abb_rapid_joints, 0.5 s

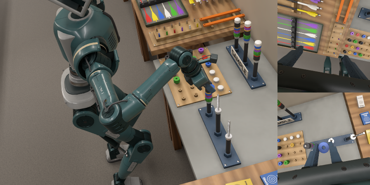R joints 126 88 -106 112 -92 82 24, 442 -433 1063, 48 1 -88, 0 -100 -1, 28. L joints 136 38 -123 69 -57 102 -156, 507 303 1176, 0 0 -100, 0 -100 0, 110. Torso joints 360. Base. Camera 139 -1327 2049, 3 70 -72, 97 -20 -16
T_ROB_R: MoveAbsJ [126.1,88.2,-105.7,112.1,-92.3,81.9,24.2], vmax, fine, tool0;
T_ROB_R: g_MoveTo 27.9;
T_ROB_L: MoveAbsJ [136.2,37.9,-122.6,68.8,-57.1,101.8,-156.0], vmax, fine, tool0;
T_ROB_L: g_MoveTo 110.0;
Set_torso [360.2];
Set_base [0.0,0.0,0.0];

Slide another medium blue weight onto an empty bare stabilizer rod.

T_ROB_R: MoveAbsJ [125.5,90.7,-104.6,109.9,-92.7,82.3,19.2], vmax, fine, tool0;
T_ROB_R: g_MoveTo 16.2;
